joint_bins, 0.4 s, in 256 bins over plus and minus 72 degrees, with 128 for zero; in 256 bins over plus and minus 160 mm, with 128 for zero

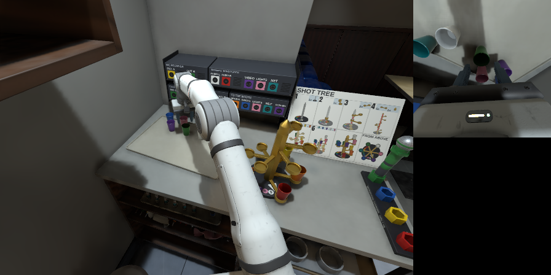R joints -13 52 51 0 65 2, 797 164 99, 20 4 -98, -19 98 0, 54. Torso joints 379. Base. Head -6 39. Camera 9 141 621, 77 -8 -63, -11 -99 0

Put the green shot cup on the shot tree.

128 131 131 128 122 128 126 128 128 128 128 128 128
